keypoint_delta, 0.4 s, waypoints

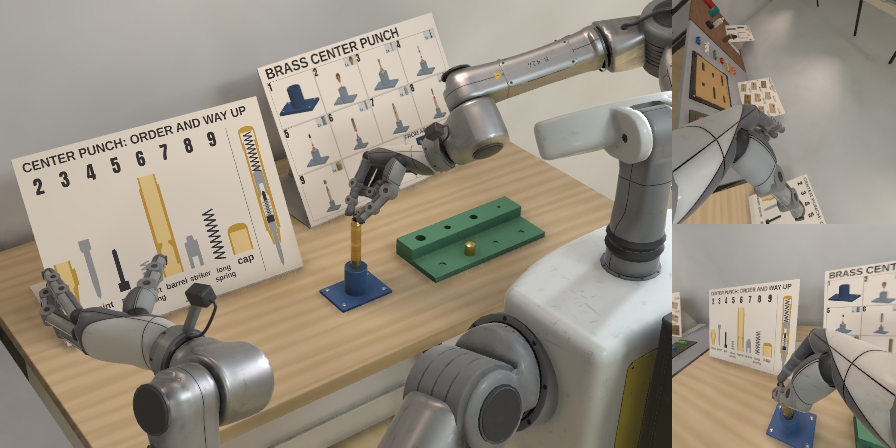R 27 915 1480, -54 72 -43, -63 -1 78, 2, tips 16 35 134, 17 61 136, 7 47 73, -11 45 65. L -266 710 1021, -22 -7 97, 97 -13 21, 104, tips 9 10 133, 25 -112 135, 6 -113 135, -11 -113 131. Base. Camera 1072, 0 54 84, 100 1 0

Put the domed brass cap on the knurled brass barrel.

R502496501506501493494500508t499493500i499509500m500499503r500499503 L500500500500500500500500500 B500500500
